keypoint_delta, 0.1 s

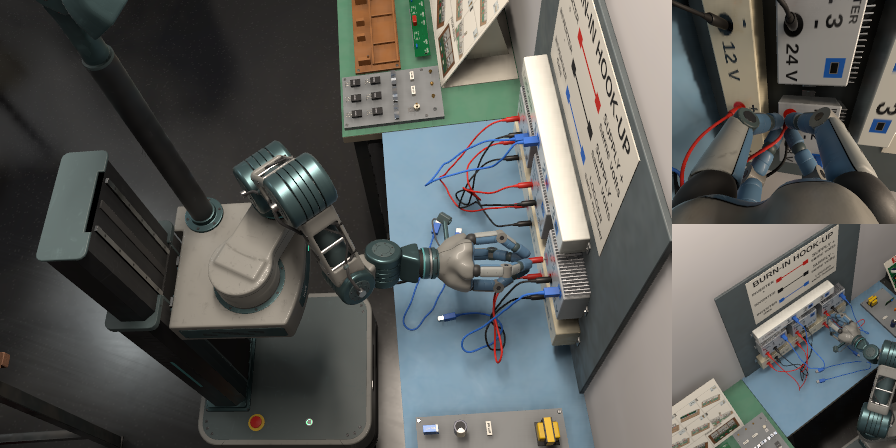R 161 1197 551, 98 18 3, 15 -70 -70, 9, tips 0 -14 158, 15 0 158, 0 13 158, -13 0 158. Base. Camera 1377, -14 87 48, 99 16 0

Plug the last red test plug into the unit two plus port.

R501499500501494495499506507t500505500i494500500m500497499r506500499 B500500500
